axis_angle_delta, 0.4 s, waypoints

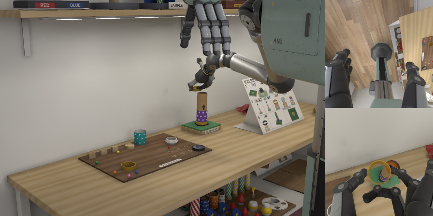R -29 -845 238, -4 -75 -66, -99 -6 13, 53, tips 0 -36 145, 23 104 128, 0 35 146, -23 -22 98. L 475 99 553, 0 0 -100, 0 -100 0, 126, tips 0 76 145, 23 -74 147, 0 -74 147, -23 -74 147. Base. Camera 894 872 634, -38 -89 -25, -92 39 0

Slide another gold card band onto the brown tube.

right position: -3.8 -2.6 -1.1; rotation: -0.43 0.40 -0.81 4.4; gripper: 5.0; thumb: 0.0 0.1 0.0; middle: 0.0 -0.1 0.0; ring: 0.0 0.0 0.0
left position: 0.0 0.0 0.0
base: 0.0 0.0 0.0
